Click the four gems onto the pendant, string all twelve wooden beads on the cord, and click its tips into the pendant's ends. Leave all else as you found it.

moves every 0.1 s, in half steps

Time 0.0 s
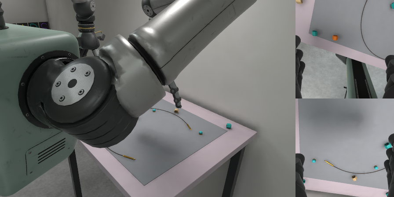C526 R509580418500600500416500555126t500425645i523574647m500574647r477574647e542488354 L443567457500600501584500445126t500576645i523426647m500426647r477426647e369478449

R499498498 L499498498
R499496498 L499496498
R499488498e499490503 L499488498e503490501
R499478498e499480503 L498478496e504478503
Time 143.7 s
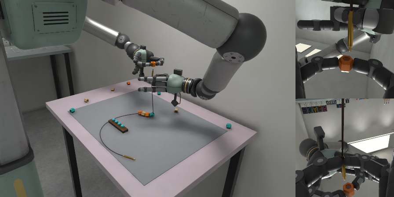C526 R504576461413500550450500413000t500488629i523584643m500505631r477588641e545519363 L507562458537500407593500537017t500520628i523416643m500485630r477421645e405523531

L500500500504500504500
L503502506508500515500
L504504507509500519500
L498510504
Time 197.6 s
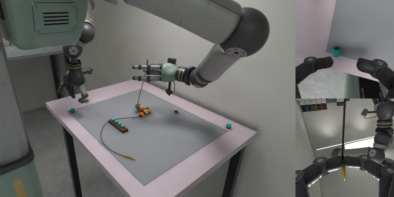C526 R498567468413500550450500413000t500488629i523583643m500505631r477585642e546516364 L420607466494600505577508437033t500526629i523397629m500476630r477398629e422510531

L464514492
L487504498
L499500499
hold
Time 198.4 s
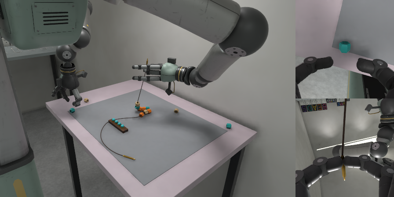C526 R498567469413500550450500413000t500488629i523583643m500505631r477585642e546516365 L416612465493600505578509438032t500526629i523397629m500476630r477398629e418515531

L495566510500498500500t500495500e423544504
L496536504t500496500m500505500e452526500
L497514500t500497500m500505500e476510500
hold
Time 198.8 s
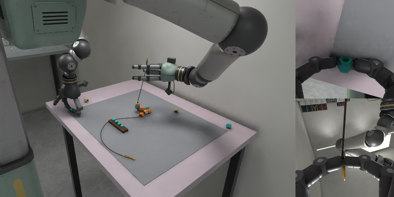C526 R498567469413500550450500413000t500488629i523583643m500505631r477585642e546516365 L415622467493600505578509438021t500521628i523397629m500482630r477398629e407522531

Lt500498501
Lt500501500i500501501m500502499
L497502500t500500499i500504504m500505497r500504503
Lt500498499i500506505m500508496r500506505
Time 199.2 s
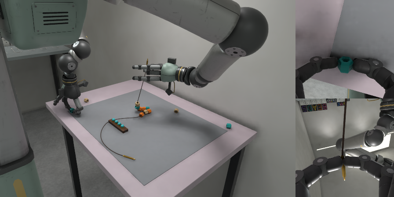C526 R498567469413500550450500413000t500488629i523583643m500505631r477585642e546516365 L416622466493600505578508438019t500520628i523398630m500484630r477399630e407522531

Li500506505r500506505
L499498499t500496499i500506505m500508497r500506505
L499486499i500506505r500507505
L503468500t500495499i500507505r500507504
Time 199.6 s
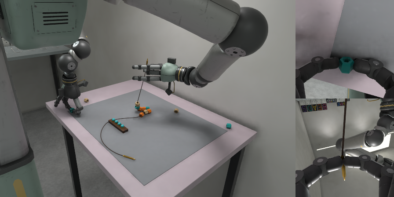C526 R498567469413500550450500413000t500488629i523583643m500505631r477585642e546516365 L415621466493600505578509438017t500520628i523405636m500485630r477406636e407522531

L528444507r500507504
L556428511497498500500r500507504
L578430521489492497500i500504502r500506504
L588438526479484492500i500505503r500506503
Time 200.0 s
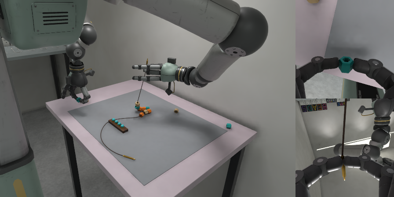C526 R498567469413500550450500413000t500488629i523583643m500505631r477585642e546516365 L427608469494600501580505440017t500520628i523412640m500485630r477415641e411511535

L575434521464472487500i500505503r500506503e379440539
L562426512449464482500i500505502r500506503e337446528
L556426503439460483500
L564426499431458486500i500503501
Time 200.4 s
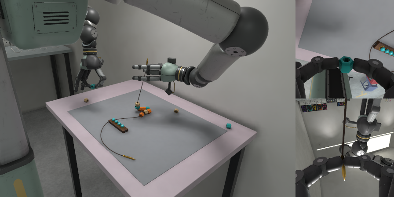C526 R498567469413500550450500413000t500488629i523583643m500505631r477585642e546516365 L442592472509594467591480465017t500520628i523418643m500485630r477422645e383499540

L576430504427458490500i500504502
L590434513424460496500
L595436519421464501500
L595436519420470504500
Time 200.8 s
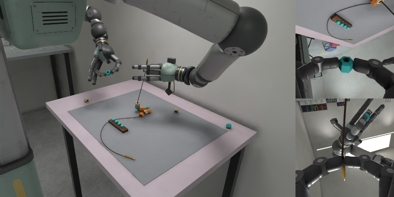C526 R498567469413500550450500413000t500488629i523583643m500505631r477585642e546516365 L461577473527564428595469508017t500520628i523422645m500485630r477422645e372499539

L593438516423476507500
L591438512426482510500
L593438511433488509500
L593440505441492510500
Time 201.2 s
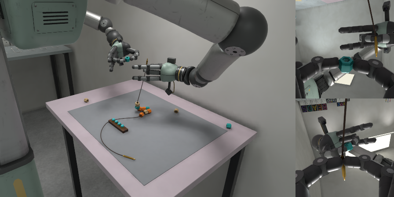C526 R498567469413500550450500413000t500488629i523583643m500505631r477585642e546516365 L482562477536520409593488534017t500520628i523422645m500485630r477422645e382509538

L586450485457496509500
L576462459474498504500
L555478445487498501500
L534492442
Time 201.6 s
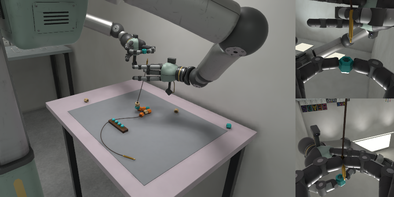C526 R498567469413500550450500413000t500488629i523583643m500505631r477585642e546516365 L498553470537500407593500537017t500520628i523422645m500485630r477423645e394519534

L515498463
L502500485500498500500
hold
hold
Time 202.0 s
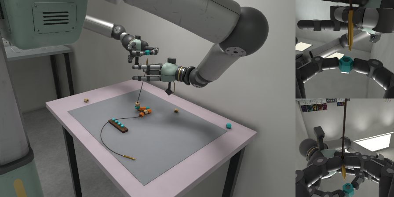C526 R498567469413500550450500413000t500488629i523583643m500505631r477585642e546516365 L501553466537500407593500537017t500520628i523422645m500485630r477423645e396521533

L501510504505500512500
L503520506510500520500
L500526503508500515500
L497530500
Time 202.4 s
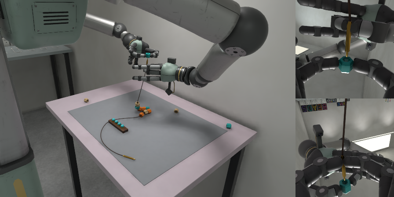C526 R498567469413500550450500413000t500488629i523583643m500505631r477585642e546516365 L501557467537508407592507538017t500520628i523422645m500485630r477423645e397519534

L496524501501500501500
L496516501
L496508498
hold
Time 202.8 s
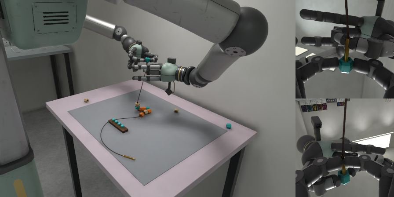C526 R498567469413500550450500413000t500488629i523583643m500505631r477585642e546516365 L501561467537508407592508538017t500520628i523422645m500485630r477423645e398520533

hold
hold
L499502499t500498499m500504499
Lt500499500m500501500
Lt500501500m500499500
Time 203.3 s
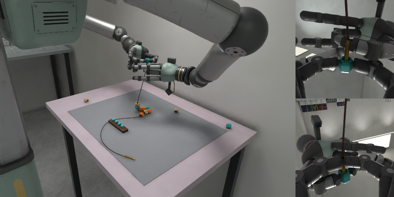C526 R498567469413500550450500413000t500488629i523583643m500505631r477585642e546516365 L501561467537508407592508538018t500520628i523422645m500484631r477423645e398520533

Lt500501500
Lt500502500m500500499
Lm500499499
Lt500503499m500498499
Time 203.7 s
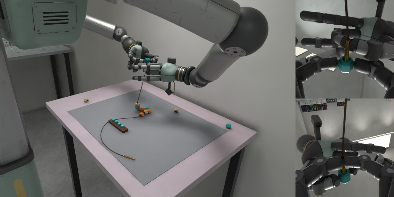C526 R498567469413500550450500413000t500488629i523583643m500505631r477585642e546516365 L501561467537508407592508538021t500522628i523422645m500483630r477423645e398520533

Lt500502500
Lt500501500i500494497m500498500r500494497
Lt500499501i500486492m500498501r500485492
L497498500t500497501i500476484m500501501r500476484
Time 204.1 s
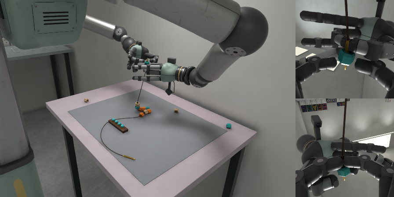C526 R498567469413500550450500413000t500488629i523583643m500505631r477585642e546516365 L501561467537508407592508538025t500523628i523417642m500481630r477416642e398520533

L496494504t500494501m500504501
L494490508t500494500m500505500
Lm500505500
L497496500t500497500m500505500
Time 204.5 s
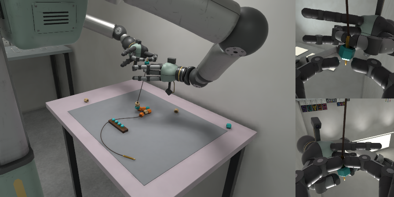C526 R498567469413500550450500413000t500488629i523583643m500505631r477585642e546516365 L500560468537508408592508538015t500518629i523398629m500485631r477398629e397519534

Lt500497500m500505500
Lt500497500m500505500
Lt500496500m500505500
Lt500496500m500505500
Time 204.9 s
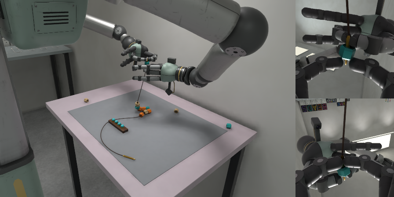C526 R498567469413500550450500413000t500488629i523583643m500505631r477585642e546516365 L500560468537508407592508538006t500515629i523397629m500491631r477398629e397519534

Lt500495500m500505500
Lt500495500
Lt500500499m500501499
L499498499t500499498i500502502m500504497r500501502
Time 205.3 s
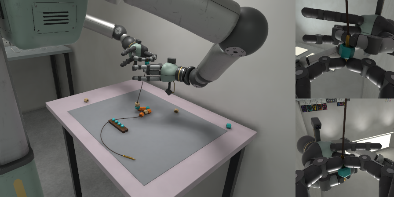C526 R498567469413500550450500413000t500488629i523583643m500505631r477585642e546516365 L500560468537508407592508538000t500511630i523397629m500494631r477398629e397519534

Rt500504498i500499500m500493496r500503498 Lt500498497i500506505m500506496r500504504
R499496499t500501499m500498499r500501499 L499496499r500506505
R499494499t500499500i500501500m500501500r500501500 L497494500t500498499i500506505m500504498r500506505
Ri500501500 Li500506505r500506505
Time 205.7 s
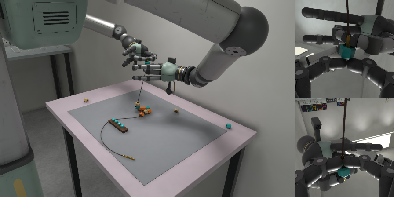C526 R498567469413500550450500413000t500488629i523582643m500505631r477584643e546516364 L500560468537508407592508538000t500512629i523403634m500495631r477403634e397519534

Rt500499500m500502500r500502499 Li500507505r500506505
Rt500498500m500502500 Li500503502
Rt500496500i500502499m500504500r500502499 Lr500501500
Rt500494500i500508495m500509500r500507496 Li500501501r500498499
